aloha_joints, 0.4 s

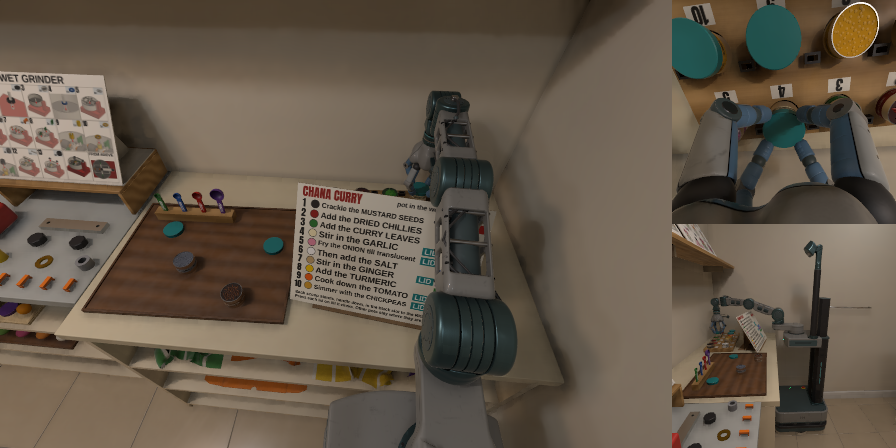R joints 4 -1 63 32 -4 85 -42, 762 -30 940, -1 1 -100, 74 68 0, 51, tips 0 -35 156, 35 0 156, 0 35 157, -35 0 157. Torso joints 595. Base. Head 5 48. Camera 19 170 1566, 67 6 -74, 9 -100 0
[0.062, -0.014, 1.105, 0.559, -0.065, 1.486, -0.726, 0.32, 0.000, -0.035, 0.156, 0.035, 0.000, 0.156, 0.000, 0.035, 0.157, -0.035, 0.000, 0.157, 0.595, 0.000, 0.000, 0.000, 0.089, 0.837]

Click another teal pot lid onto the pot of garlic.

[0.064, -0.019, 1.108, 0.581, -0.053, 1.461, -0.736, 0.22, 0.000, -0.023, 0.152, 0.014, -0.001, 0.148, 0.001, 0.014, 0.149, -0.015, -0.001, 0.150, 0.595, 0.000, 0.000, 0.000, 0.087, 0.836]
